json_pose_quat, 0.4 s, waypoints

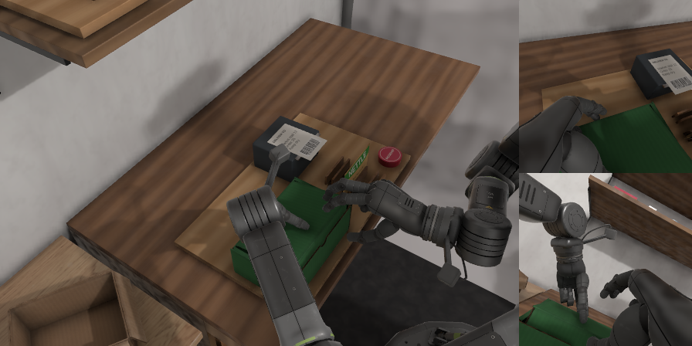R 362 92 170, 76 10 -64, 65 -14 75, 62, tips 15 11 124, 24 82 126, 6 93 125, -10 40 66, -22 39 59. L 484 89 113, -36 -51 -78, -93 21 30, 96, tips 15 7 123, 24 -104 125, 6 -103 126, -10 -40 66, -22 -39 59. Base. Camera 224 608 840, 35 -60 -72, -89 -44 -6
{"right": {"position": [0.362, 0.092, 0.170], "rotation": [0.242, 0.669, 0.611, 0.349], "gripper": 0.062, "thumb": [0.015, 0.011, 0.124], "index": [0.024, 0.082, 0.126], "middle": [0.006, 0.093, 0.125], "ring": [-0.010, 0.040, 0.066], "little": [-0.022, 0.039, 0.059]}, "left": {"position": [0.484, 0.089, 0.113], "rotation": [0.323, 0.625, -0.706, 0.076], "gripper": 0.096, "thumb": [0.015, 0.007, 0.123], "index": [0.024, -0.104, 0.125], "middle": [0.006, -0.103, 0.126], "ring": [-0.010, -0.040, 0.066], "little": [-0.022, -0.039, 0.059]}, "base": [0.000, 0.000, 0.000]}

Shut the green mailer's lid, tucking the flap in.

{"right": {"position": [0.389, 0.035, 0.224], "rotation": [0.228, 0.665, 0.621, 0.346], "gripper": 0.057, "index": [0.024, 0.082, 0.125], "middle": [0.006, 0.082, 0.125], "little": [-0.021, 0.039, 0.059]}, "left": {"position": [0.481, 0.090, 0.103], "rotation": [0.263, 0.607, -0.734, 0.152], "gripper": 0.095, "thumb": [0.012, 0.006, 0.123], "index": [0.024, -0.105, 0.125], "middle": [0.006, -0.104, 0.126], "little": [-0.021, -0.039, 0.059]}}
